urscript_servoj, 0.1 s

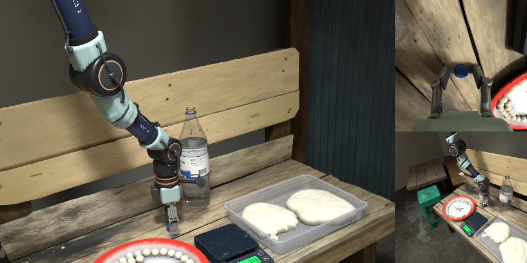R joints -14 10 33 0 -43 -146, 269 64 16, 1 0 -100, -34 -94 0, 53. Torso joints 357. Camera -314 -988 742, 51 78 -35, 82 -56 -6
servoj([-0.2392, 0.1664, 0.5837, -0.0074, -0.7459, -2.5521])
rq_move(115)
set_torso([0.357])

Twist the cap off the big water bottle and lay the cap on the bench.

servoj([-0.2392, 0.1600, 0.5985, -0.0074, -0.7545, -2.5522])
